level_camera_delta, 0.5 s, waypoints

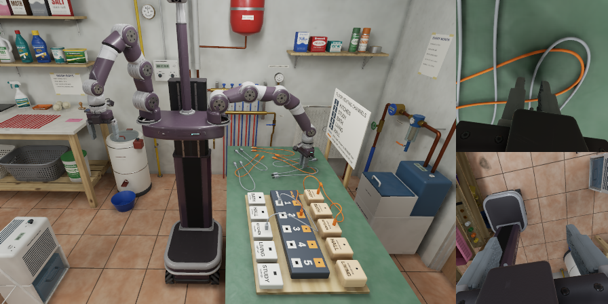R -557 504 1050, 0 100 0, -100 0 1, 94. L 460 793 1295, 0 100 0, 35 0 -94, 22. Base. Camera 823, 1 48 88, 100 -1 0

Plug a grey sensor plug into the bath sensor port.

R500500500 L501522500500500500500 B500500500
